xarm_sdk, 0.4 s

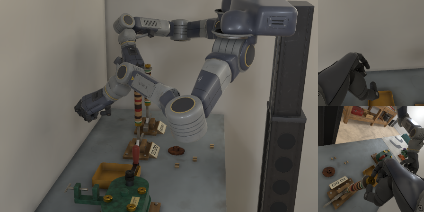R 427 -116 294, -1 0 -100, -48 88 0, 10, tips 18 28 106, 18 64 107, 7 44 71, -10 40 63, -21 39 56. L 524 153 253, 14 -48 -86, -96 -28 0, 24, tips 16 -19 106, 17 -74 108, 7 -43 74, -10 -40 66, -21 -39 59. Base. Camera 130 1460 782, 13 -93 -34, -99 -14 1
right.set_servo_cartesian([427.0, -116.0, 293.6, -179.9, -0.4, -151.6])
right.set_gripper_position(92)
right.move_thumb(17.5, 28.3, 106.1)
right.move_index(18.0, 63.7, 107.2)
right.move_middle(6.7, 43.7, 70.5)
right.move_ring(-9.7, 40.0, 62.6)
right.move_little(-20.7, 39.0, 56.3)
left.set_servo_cartesian([523.8, 152.9, 252.6, -180.0, -30.4, -73.5])
left.set_gripper_position(213)
left.move_thumb(16.2, -19.5, 106.2)
left.move_index(16.8, -73.8, 108.0)
left.move_middle(6.6, -43.2, 74.1)
left.move_ring(-9.7, -40.1, 66.2)
left.move_little(-21.1, -39.2, 59.5)
base.move(0.0, 0.0, 0.0)

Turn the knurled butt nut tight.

right.set_servo_cartesian([427.1, -117.9, 293.1, -179.8, -0.4, -196.7])
right.set_gripper_position(0)
right.move_thumb(17.5, 33.3, 104.2)
right.move_index(18.0, 59.7, 105.9)
right.move_middle(6.7, 43.7, 65.5)
right.move_ring(-9.6, 41.0, 57.7)
right.move_little(-20.6, 39.8, 52.6)
left.set_servo_cartesian([523.0, 152.4, 253.0, -179.9, -30.3, -73.5])
left.set_gripper_position(216)
left.move_thumb(16.7, -19.7, 106.3)
left.move_index(16.7, -74.5, 107.9)
left.move_middle(6.6, -43.2, 74.3)
left.move_ring(-9.8, -40.9, 65.5)
left.move_little(-21.2, -38.8, 59.7)
base.move(0.0, 0.1, 0.0)
